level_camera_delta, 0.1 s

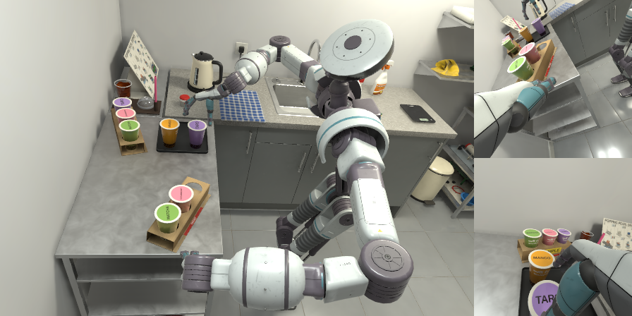R -68 898 1374, -20 95 -25, -93 -10 36, 112, tips 21 -8 153, 30 124 154, 6 124 154. L 4 988 538, 4 99 -13, 29 -14 -95, 35, tips 73 -128 92, 37 -177 120, 6 -190 126. Base. Camera 1978, 9 63 77, 99 -14 0

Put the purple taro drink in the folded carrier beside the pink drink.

R501513500500500500501t500500500i500500500m500501500 L500499501500500500501t499500500i500500500m500499499
